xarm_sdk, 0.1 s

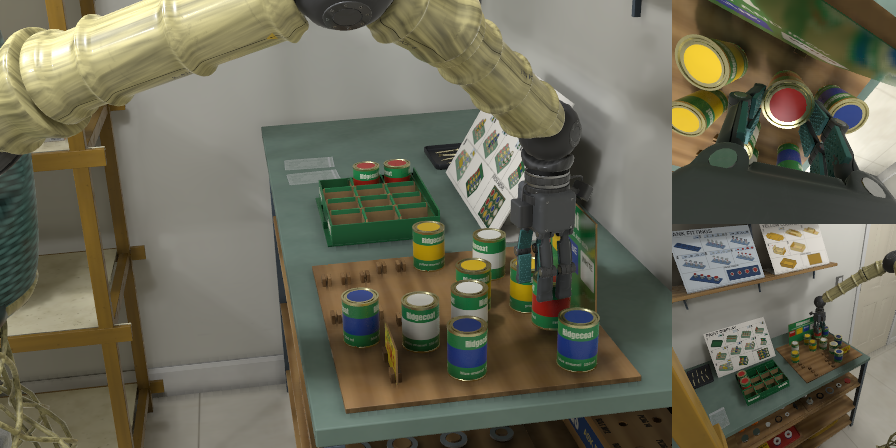R 746 -569 957, -1 0 -100, -39 -92 0, 56. Base. Camera -255 -1405 1574, 55 74 -37, 79 -61 -5
arm.set_servo_cartesian([745.9, -569.4, 956.8, 179.9, 0.3, -22.8])
arm.set_gripper_position(425)
base.move(0.0, 0.0, 0.0)

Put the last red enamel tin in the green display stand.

arm.set_servo_cartesian([748.2, -560.9, 1002.7, 179.7, 0.1, -22.5])
arm.set_gripper_position(328)
base.move(0.1, 0.0, 0.0)
